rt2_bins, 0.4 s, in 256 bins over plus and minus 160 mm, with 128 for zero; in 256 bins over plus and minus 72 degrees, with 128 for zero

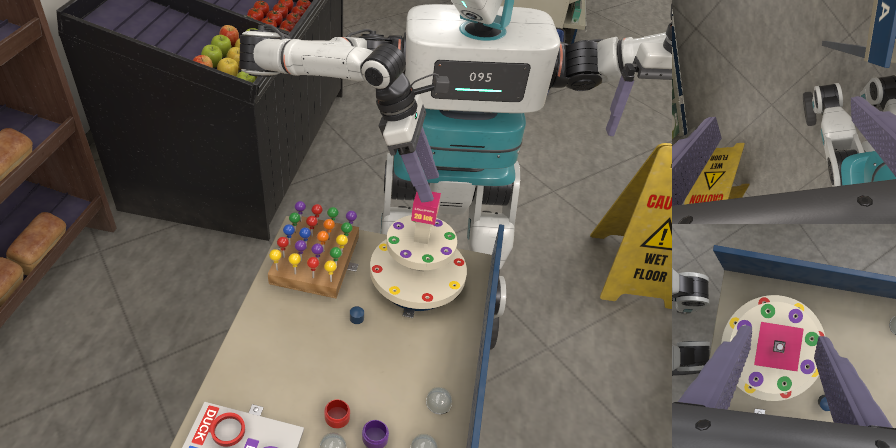R 426 -110 261, 8 39 -92, 99 -17 1, 62. L 340 300 353, 0 0 -100, 0 -100 0, 128. Base. Camera 1371 -206 1027, -73 -7 -68, -9 100 0

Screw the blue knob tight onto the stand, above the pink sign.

0 152 95 116 114 122 158 155 128 128 128 128 128 128 0 128 128 128
